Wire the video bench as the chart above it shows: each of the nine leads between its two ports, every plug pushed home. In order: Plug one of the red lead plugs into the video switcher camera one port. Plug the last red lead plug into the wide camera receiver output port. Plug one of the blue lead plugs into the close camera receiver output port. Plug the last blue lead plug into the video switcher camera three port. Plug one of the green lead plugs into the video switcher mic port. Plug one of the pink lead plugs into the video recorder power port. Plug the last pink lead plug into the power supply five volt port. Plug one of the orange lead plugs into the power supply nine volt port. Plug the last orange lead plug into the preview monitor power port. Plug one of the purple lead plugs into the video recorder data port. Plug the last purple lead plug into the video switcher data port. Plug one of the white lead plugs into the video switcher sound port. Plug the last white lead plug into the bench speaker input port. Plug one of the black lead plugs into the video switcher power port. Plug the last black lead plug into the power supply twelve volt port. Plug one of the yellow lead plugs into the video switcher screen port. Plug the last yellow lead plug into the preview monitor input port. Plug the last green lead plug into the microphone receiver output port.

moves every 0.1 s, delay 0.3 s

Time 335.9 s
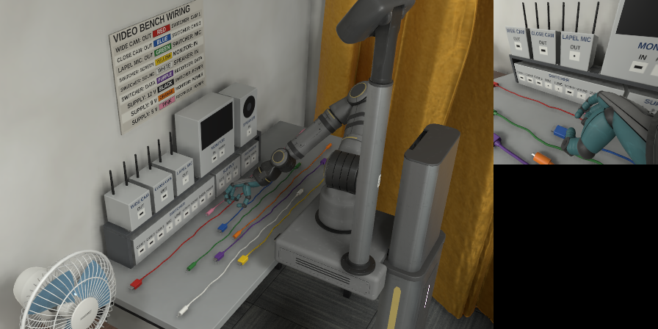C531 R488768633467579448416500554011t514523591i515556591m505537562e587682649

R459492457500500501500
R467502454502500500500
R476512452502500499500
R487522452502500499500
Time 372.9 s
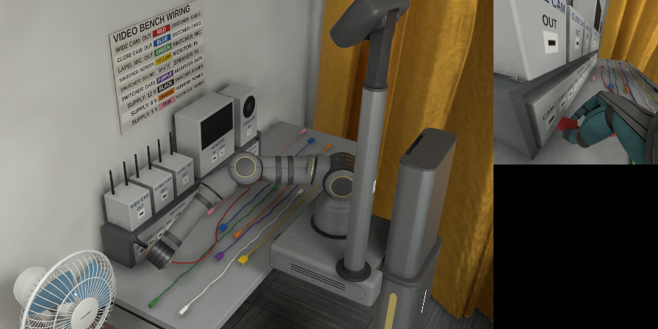C531 R430778587445575536555500584008t513525604i513553605m505538552e498706587

R496499503t502511497
R496499503
hold
Rt503513496i502488496
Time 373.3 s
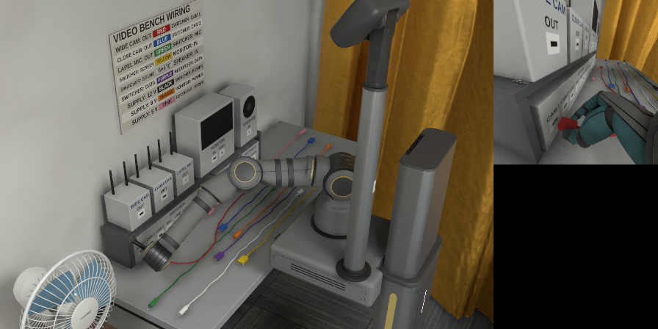C531 R429778588444573539557499582008t513525604i513553605m505538552e498708585

Rt502515495i502485495
Rt503517494i503483494
Rt503519493i503481493
Rt504525490i505476489
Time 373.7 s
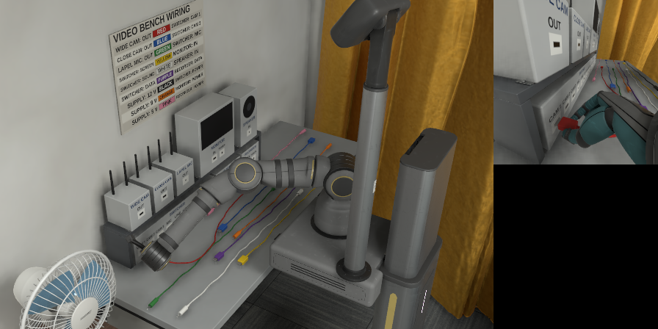C531 R428777588444573539557499582007t513525604i513553605m505538552e498708585

R499500502t504529486i506471485
R498500502500502500500t504530486i506470485
R496500502500504500500
R495499503500505500500
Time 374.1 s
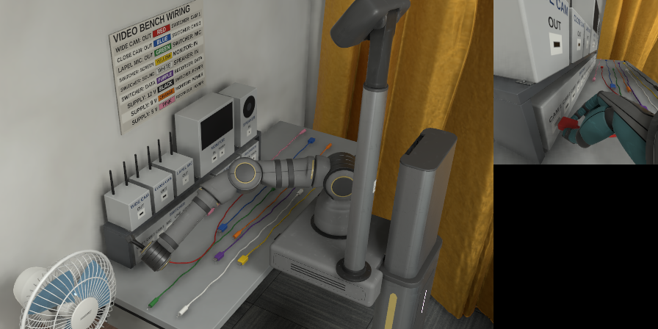C531 R428778588444573539556499583006t513526604i513552605m505538552e498708585

R494500503500505501500
R494499504500505501500
R493500504
R493500505500502500500
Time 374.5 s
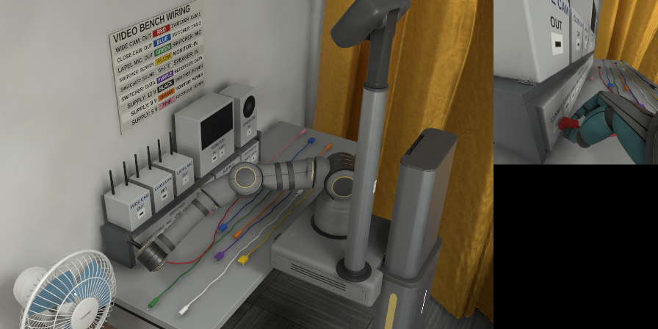C531 R427777588446573542560499580006t513527604i513553605m505538552e498711583

R493500506
R494500505
hold
R495500504
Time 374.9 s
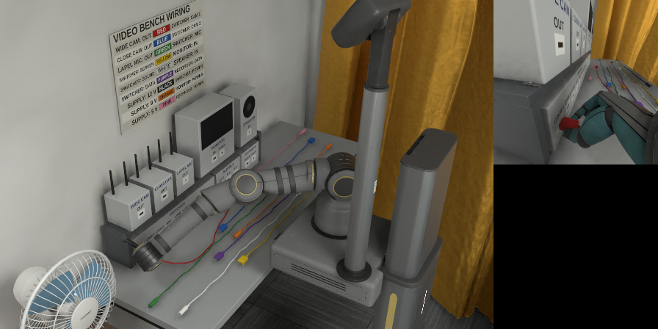C531 R426777588448573544563499577006t512527604i513553605m505538552e499714580

Rt508528487
hold
hold
R496500504t508522491i505472488
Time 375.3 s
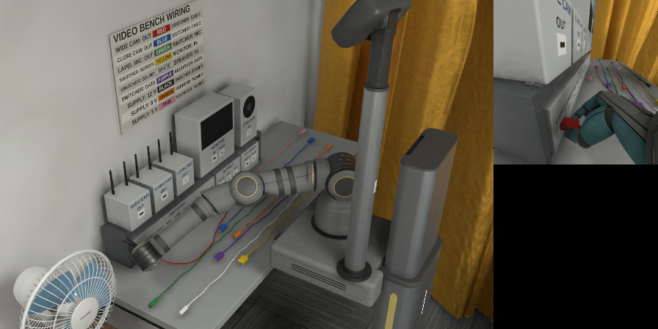C531 R426777589448573544564498577005t510528603i513554606m505538552e499715579

R497500503t506515495i503480493
R498500503t502505498i501493498
R500500502t499500500i500500499
R501500501t500499500i500501500
R502499500
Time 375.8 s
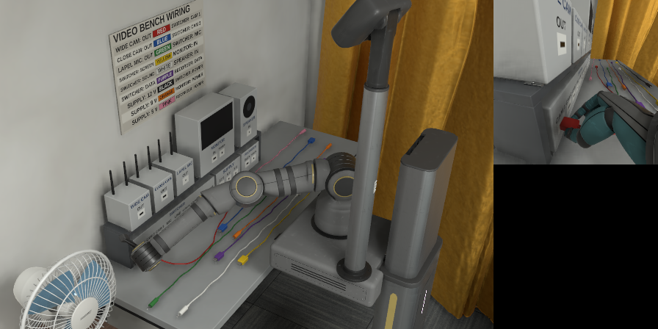C531 R426778588448573544563498577006t511528603i512555606m505538552e499715579

R504497499t500499500i500501500
R505494498t500495500i500503500
R508488497t501492500i500505499m500500502
R510483495t502493501i500503500m500500505
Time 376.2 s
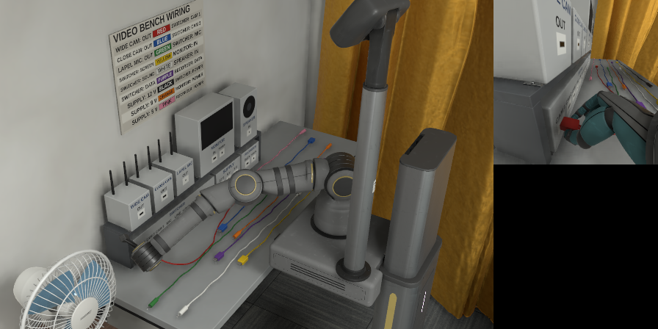C531 R426778588448573544563499577009t510526604i512557606m505538552e499714580

R513477496500499499500t502496501
R515475499500498498500i500499500m500500505
R517476508501496495500
R518480518502493492500e504472529
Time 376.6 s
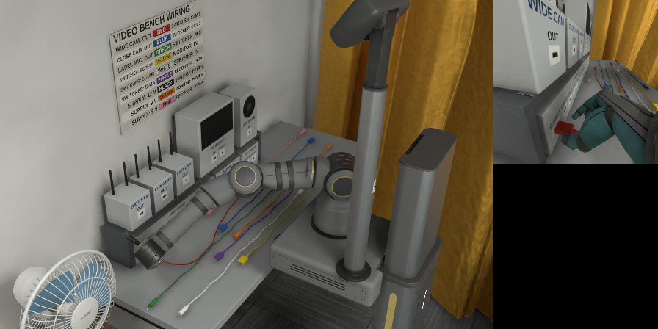C531 R428773587448573544563499578018t511519604i512561606m505538556e498710582

R518484529503489488500m500500502
R519486537503486485500
R519488542504485483500
R520489544504485483500m500500501
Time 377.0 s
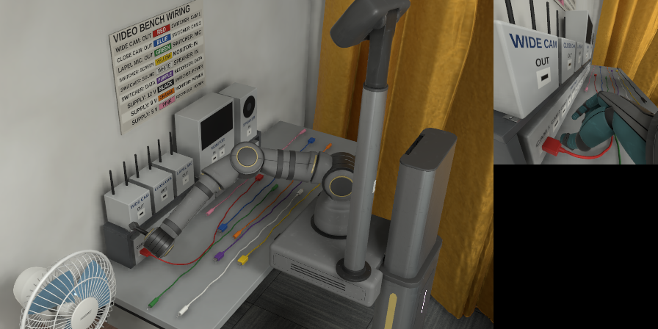C531 R434766590450576542558494581018t512518605i512561606m505538559e499699589

R521491546504485483500
R524492547504484483500
R528494549504484483500m500500501
R531496550504484483500e529473529
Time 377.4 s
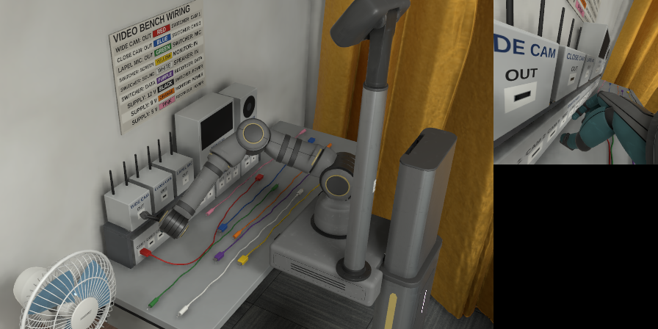C531 R441762604458583537539480590018t512518605i512561606m505537561e504688602

R533498551504485483500m500499501e532474527
R534499552504485483500e533475523
R535499552504485483500e534475519
R535499552504484483500
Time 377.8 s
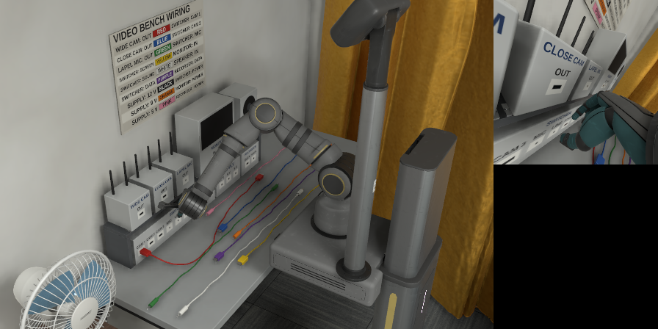C531 R451760621469589534515470594018t512518605i512561606m505537562e513678613

R535499552504484483500
R535499552504484483500
R535500552504485483500
R535500552504485483500
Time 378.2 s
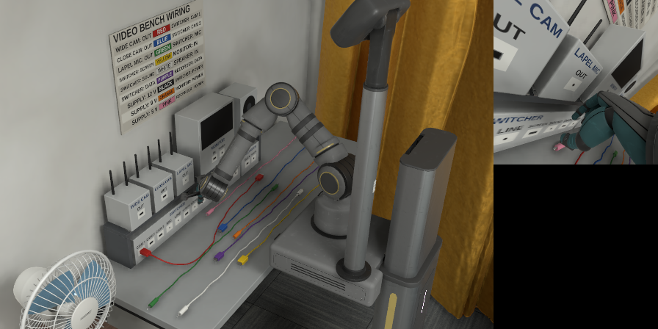C531 R464760639481592533490465593018t512518605i512560606m505536562e524669620

R535500552504485483500e529488506
R535499552504484484500
R535500552504484484500
R535500551504484484500
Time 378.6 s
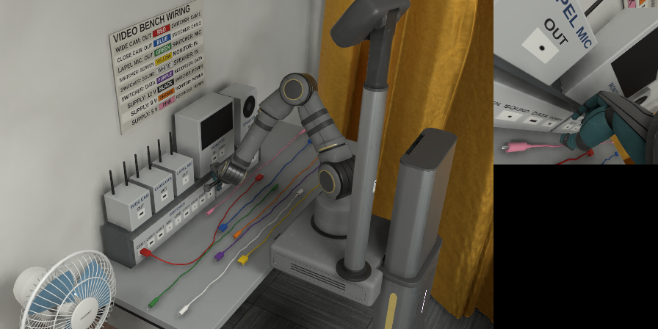C531 R476760657494593535465465587018t512518605i512560606m505536562e535662622

R535503549504484483500
R534505549504484483500
R534509547504484483500e516506515
R534513545503484484500e516510519
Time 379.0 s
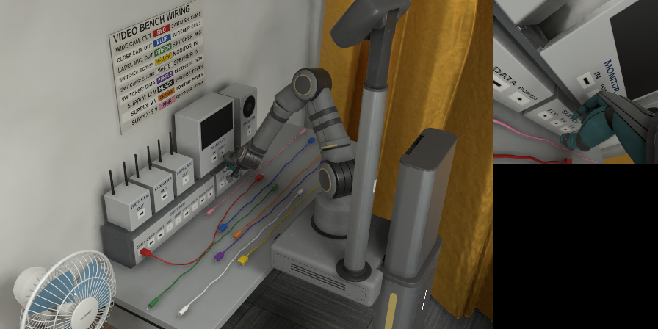C531 R489760675505592540443470576018t512518605i512560606m505536562e544659624

R533516543503485484500e515513521
R531518540503486485500
R525519533503488488500
R520518525503491491500
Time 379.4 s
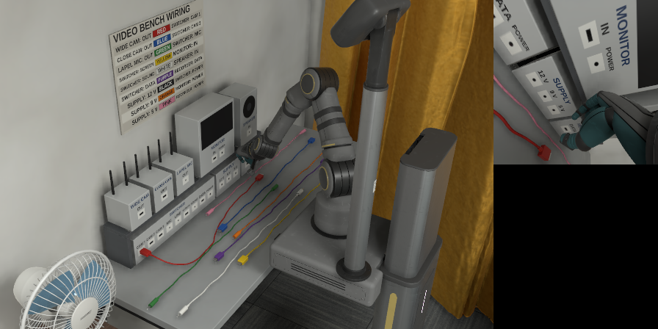C531 R502764692515588546424481562018t512518605i512560606m505536562e550661628

R512515515502494494500
R506511508
R501506503
hold
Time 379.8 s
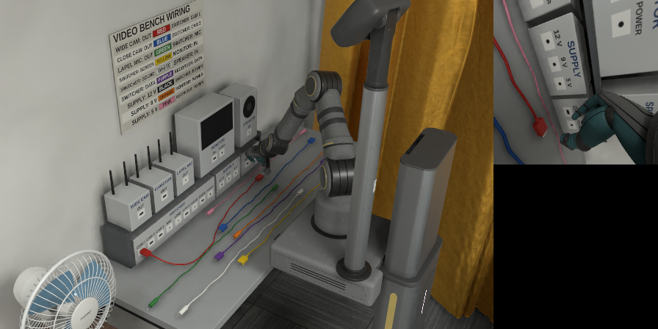C531 R510770703521583551414491550018t512518605i512560606m505536562e554666635

hold
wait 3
R500500499
hold
hold
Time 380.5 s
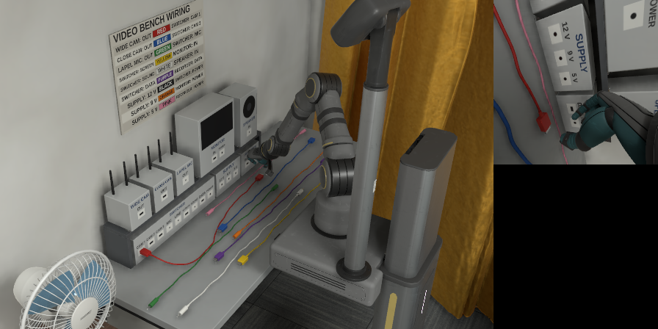C531 R511772705522583552413492549018t512518605i512560606m505536562e554669637

hold
R499503499
R499508499
R498516498
R498522498500501500500
R498523497
R498522498500501500500
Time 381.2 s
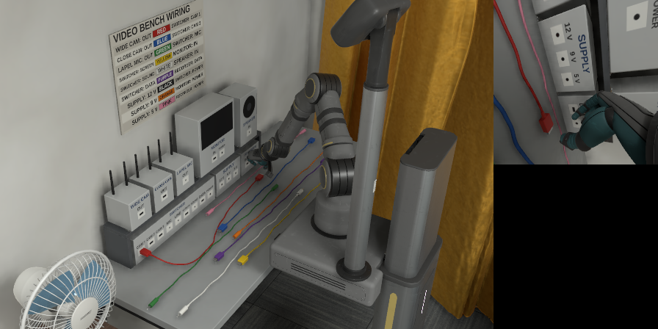C531 R511774704522583552413492549018t512518605i512560606m505536562e554669638

R499518498
R500515499
R500510500
R500506500
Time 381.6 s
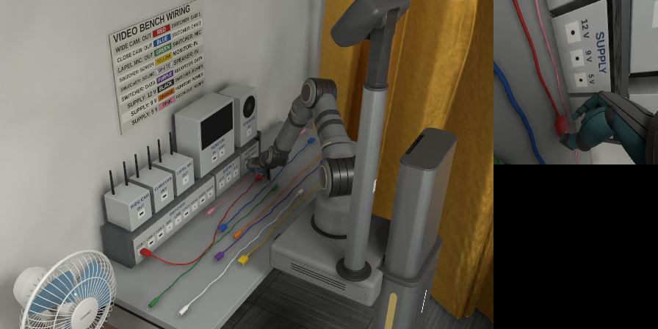C531 R510782703522583552414492550018t512518605i512560606m505536562e552675641

hold
R500502500
Rt502500500
Rt502505500i501494500
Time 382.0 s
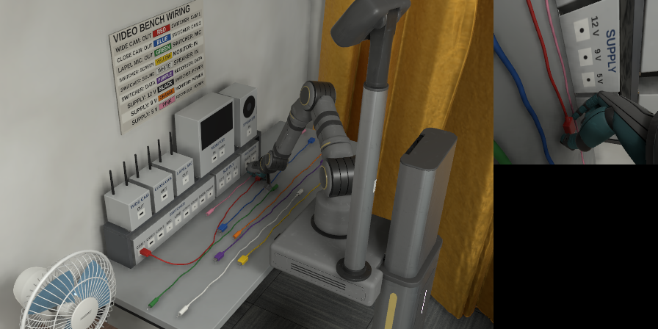C531 R510785703522583552414492550017t511518604i512560606m505536562e551678643

hold
Rt502505500i500494500
Rt502505500i500494500
Rt502505500i500494500
Rt502505500i501493500
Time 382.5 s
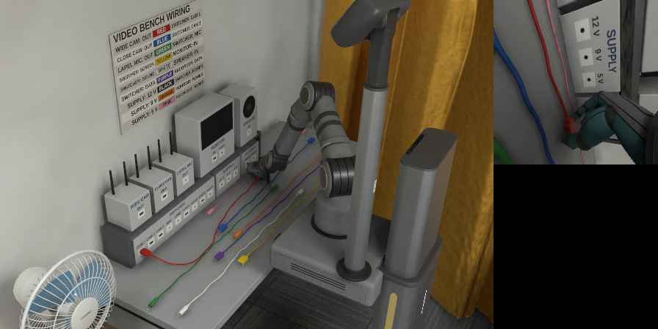C531 R511785703522583552414492550013t511521605i513556606m505536562e551678643

Rt503504499i501495498
Rt503509498i502491497m500500498
Rt503514496i502488495m500500497
hold
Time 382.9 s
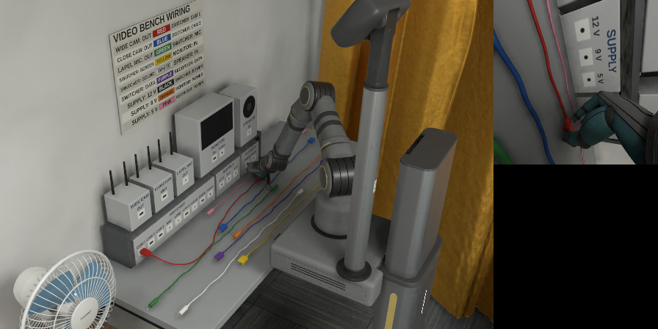C531 R511785703522583552414492550009t510522605i513552607m505536562e551678643

Rt503514496i501488495m500500497
hold
Ri502488496m500500497
hold
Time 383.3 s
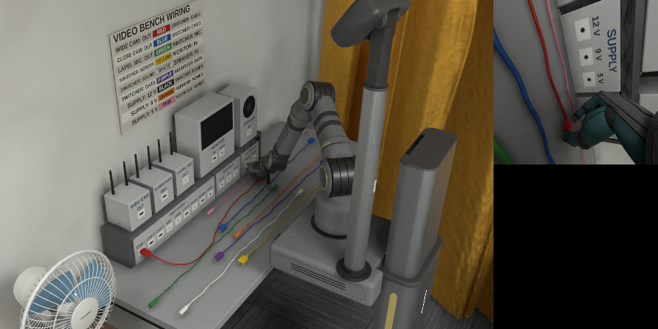C531 R511785703522583552414492550008t510523604i514550605m505536559e551678643

hold
Rt504514497m500500498
hold
hold
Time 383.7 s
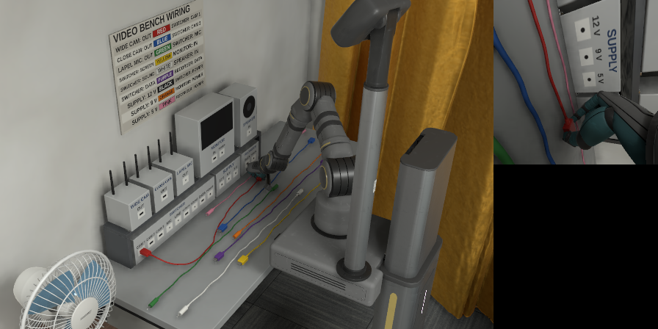C531 R511785703522583552414492550008t510523604i513550605m505537556e551678643

R499499500t505520493i503481492m500501498
R499496500t505525491i504477490
R499491500t505522492i504479491
R500485500t503515496i502486495e505489494
R498478497500499500500t503512497i502489497m500500499e505483490
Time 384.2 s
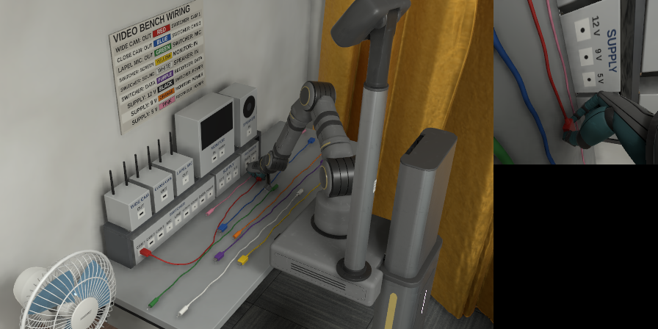C531 R511785703522583552414492550008t510523604i513550605m506537554e551678643

R494472493500497500500i502488496e505479486
R487468485500494500500
R480467476499490500500t501512497
R473468465499486500500
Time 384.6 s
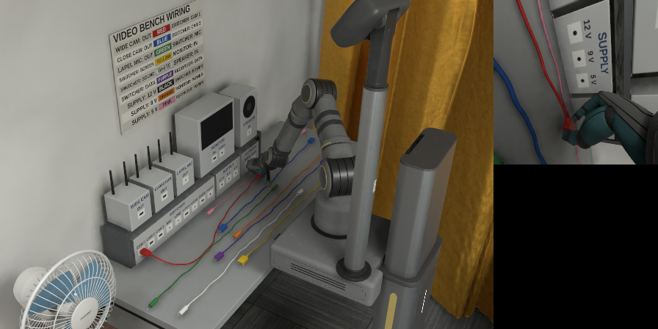C531 R510781703522583552413492549008t512524605i513551606m506538553e552674641

R467470459499484500500
R465473454499482500500t501516495i502486495
R465476451499480500500t502518495i503484494
R466481447499479500500t502520493i503481492
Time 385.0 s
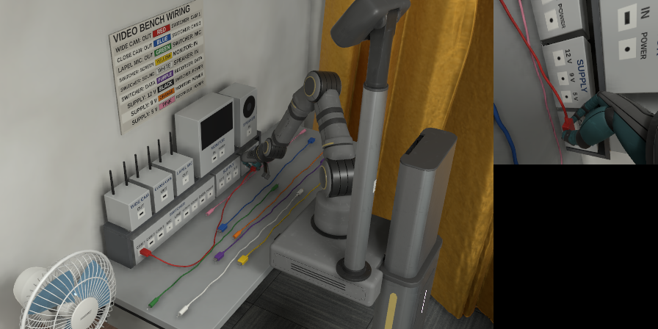C531 R504770695516583553409492540008t512523605i513551606m506538552e553665634

R468485444499478500500t503522492i504479491e505488485
R469489443499477500500t503524491i505477490e505491488
R470491443499477500500t503525491i505476489e504493491
R470492442499476500500e502495492
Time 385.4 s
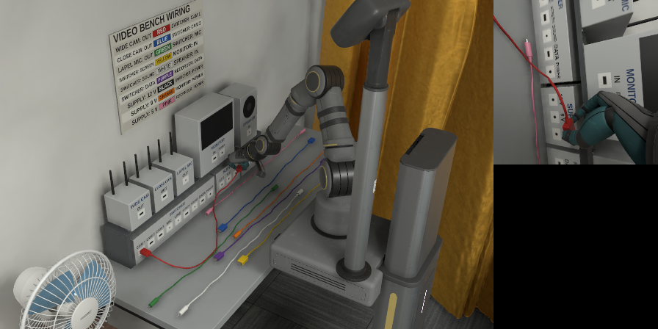C531 R491761678504583555402492518008t512524605i513551606m506538552e553658625

R470492441499476500500t503525490e500496494
R470492441499476500500e499498496
R470492441499476500500e497500499
R470492442499477500500e496502502
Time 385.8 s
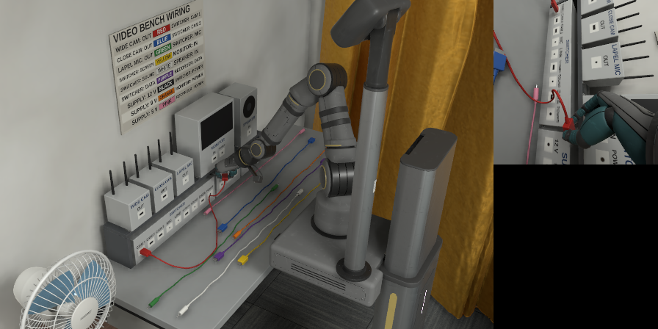C531 R480757658489584554401493490007t512524605i513550606m506538552e554655621

R470492442499477500500e494504504
R470492443499477500500e491506507
R470492443499476500500e488508508
R469491443499477500500t502522492i504477490e485509508
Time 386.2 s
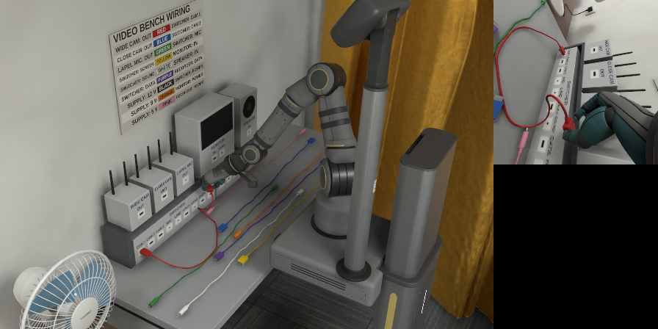C531 R469754637474584548408493462007t511525604i513551606m506538552e553654619

R469491442499478500500t503524491i505475489
R468489443499480500500
R468488444499482500500t503522492i503477490
R468488449499484500500t503520493i504479491
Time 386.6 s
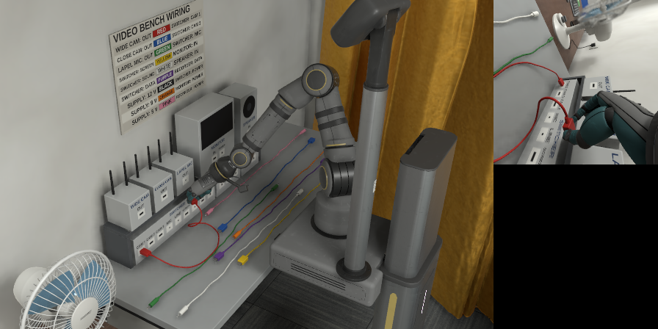C531 R458751616462584538422493438007t511524604i513551606m506538552e549656621

R468489456499486500500t503513497i502486495
R469492469499490500500t504512497
R471496483499493500500t504515496i502484494
R476499496t504519494i503482493
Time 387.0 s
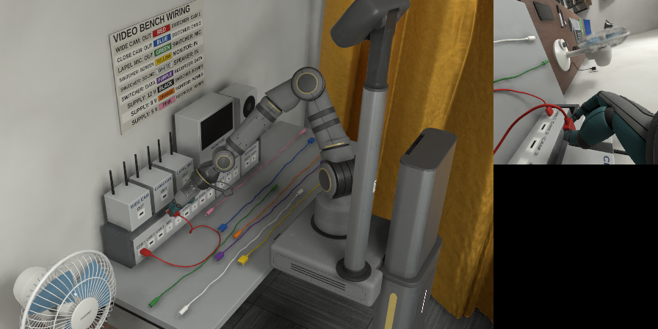C531 R446748596455585528438493422007t509525604i514551606m506538552e540659621

R481500504t504521493i504480492
R488500506t504519494i503482493
R493500505t503516495i502484494
R497500503t503512497i502488496
